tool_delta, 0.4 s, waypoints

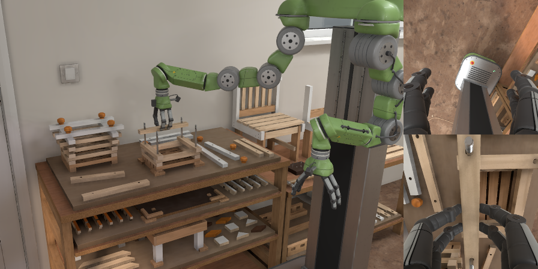R -177 586 1808, 1 100 1, 51 0 -86, 22, tips 19 -19 146, 18 19 146, -18 19 146, -18 -19 146. L 399 660 1257, 0 100 0, -77 0 64, 126, tips 18 74 147, 18 -74 147, -18 -74 147, -18 74 147. Base. Camera 770, 0 33 95, 100 -1 0

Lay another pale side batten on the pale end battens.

R500500537500500500485t500518492i500473488m500472487r500527487 L500500500500500500500 B500500500
